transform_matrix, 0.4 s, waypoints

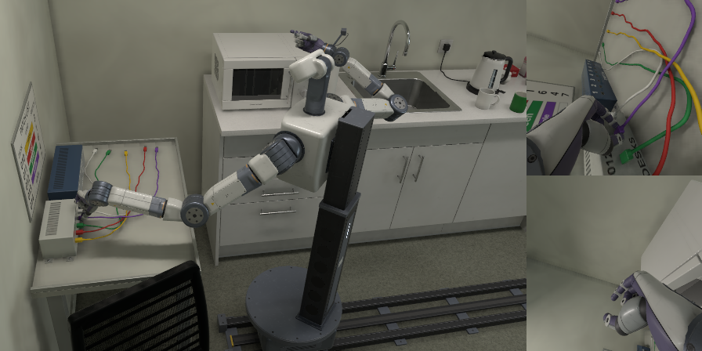R 340 -407 573, 62 69 37, 77 -63 -12, 14, tips 15 26 125, 16 67 125, 6 44 75, -10 40 66, -21 39 59. L 674 558 60, 38 32 -87, -66 75 -1, 2, tips 16 -34 124, 16 -57 126, 7 -45 63, -10 -43 56, -22 -42 51. Base. Camera -519 1539 1303, 36 -74 -57, -87 -49 8
right matrix: -0.152 0.772 0.618 0.340 -0.358 -0.625 0.693 -0.407 0.921 -0.116 0.371 0.573; gripper: 0.014; thumb: 0.015 0.026 0.125; index: 0.016 0.067 0.125; middle: 0.006 0.044 0.075; ring: -0.010 0.040 0.066; little: -0.021 0.039 0.059
left matrix: -0.647 -0.663 0.377 0.674 -0.578 0.749 0.325 0.558 -0.497 -0.008 -0.868 0.060; gripper: 0.002; thumb: 0.016 -0.034 0.124; index: 0.016 -0.057 0.126; middle: 0.007 -0.045 0.063; ring: -0.010 -0.043 0.056; little: -0.022 -0.042 0.051
base: 0.000 0.000 0.000

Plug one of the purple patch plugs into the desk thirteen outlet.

right matrix: -0.151 0.772 0.618 0.341 -0.357 -0.625 0.694 -0.406 0.922 -0.116 0.370 0.573; index: 0.015 0.067 0.125; little: -0.020 0.039 0.059
left matrix: -0.645 -0.665 0.377 0.674 -0.578 0.747 0.328 0.558 -0.500 -0.007 -0.866 0.059; gripper: 0.000; thumb: 0.018 -0.060 0.115; index: 0.021 -0.032 0.115; middle: 0.007 -0.045 0.062; ring: -0.010 -0.044 0.056; little: -0.021 -0.042 0.051
